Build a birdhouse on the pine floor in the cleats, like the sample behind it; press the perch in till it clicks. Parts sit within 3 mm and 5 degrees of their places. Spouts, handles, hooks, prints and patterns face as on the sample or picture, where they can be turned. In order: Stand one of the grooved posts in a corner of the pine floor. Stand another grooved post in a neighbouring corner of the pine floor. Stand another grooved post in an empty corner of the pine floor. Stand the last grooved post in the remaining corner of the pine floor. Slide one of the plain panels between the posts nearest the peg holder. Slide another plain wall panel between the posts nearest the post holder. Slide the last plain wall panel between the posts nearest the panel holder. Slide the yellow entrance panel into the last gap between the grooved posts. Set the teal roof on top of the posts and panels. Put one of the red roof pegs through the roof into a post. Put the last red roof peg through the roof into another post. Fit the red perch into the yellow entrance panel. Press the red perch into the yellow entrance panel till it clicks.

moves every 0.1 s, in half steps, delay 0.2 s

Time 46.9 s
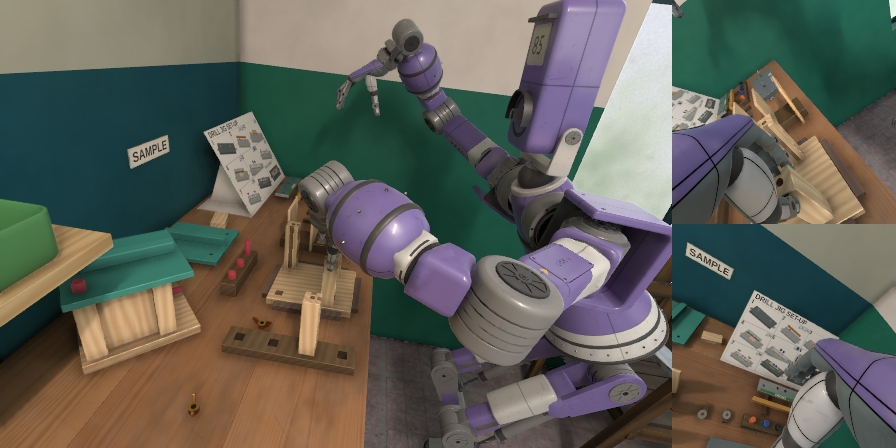C527 R520537514500600500408500539096t515488623i521606624m504606625r487607622e588539536 L508597402501600500488500401024t515472623i524434625m507433624r490456555e552559327

Lt500501500i500498500m500498500
L499502498t500501500i500498500m500498500
L499486498t500506500i500494500m500494500r500501502
L499468498t500507500i500493500m500493500r500501505
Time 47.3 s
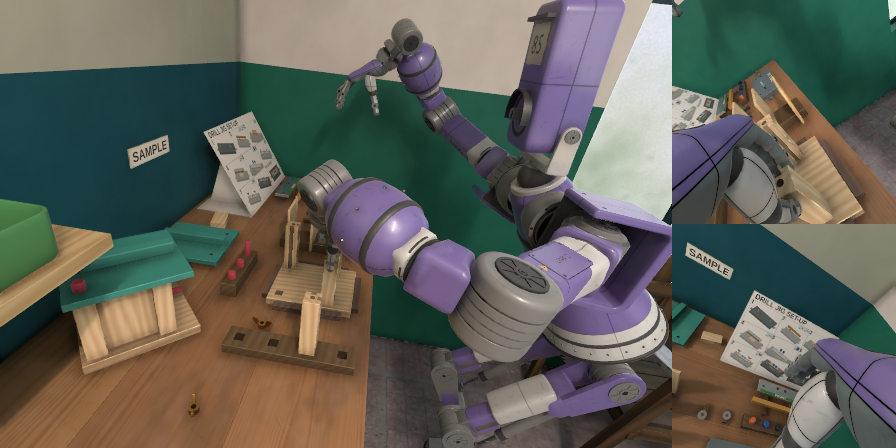C527 R519537514500600500408500539096t515488623i521606624m504606625r487607622e589538536 L508597402501600500488500401029t514475624i524431625m506431625r490456555e552559327

L500450496t501505500r500501505
L497442486i500499500m500499500r500501505
L491458461r500501505
L484482433t500500501m500502501r500501504
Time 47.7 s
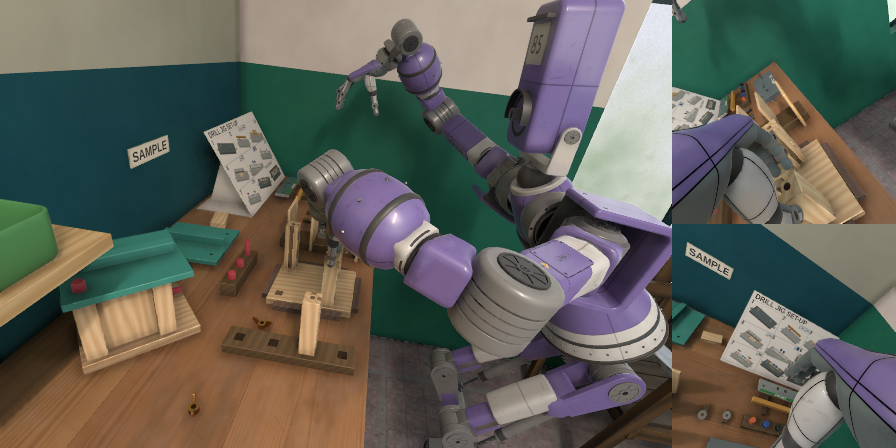C527 R519537514500600500408500539096t515488623i521606624m504606625r487607622e589538536 L508589401501600500488500401041t515481624i524425625m506424625r490458560e552556327

Re500502500 L479500409501500502500r500501504e525502471
L475506398501502502500r500501502e524502473
L475506398t500499500e521508477
L477506404e515508483
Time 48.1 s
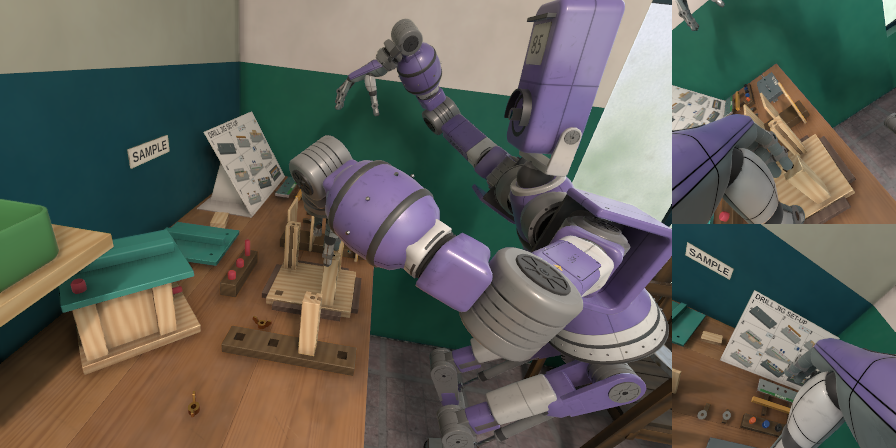C527 R519537514500600500408500539096t515488623i521606624m504606625r487607622e589539536 L504586386501600500488500401040t515481625i524426625m506426626r490459565e556556322

L483506425500500500500e510504487
L488504453e505500496
L493502477
L497500493
